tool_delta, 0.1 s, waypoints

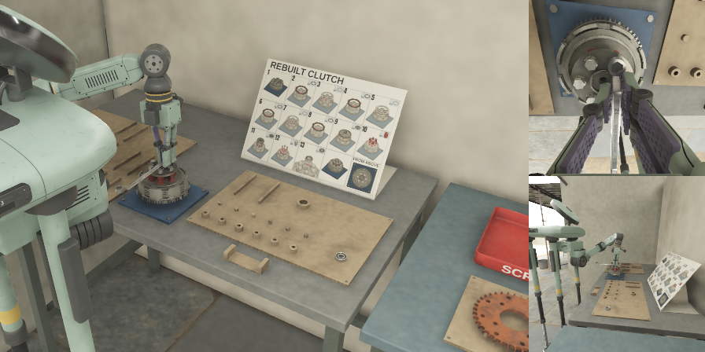R -229 732 1245, 5 99 -13, 89 -10 -44, 10. Base. Camera 856, 1 53 85, 100 -3 0

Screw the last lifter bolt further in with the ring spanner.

R511485498508493584490 B500500500
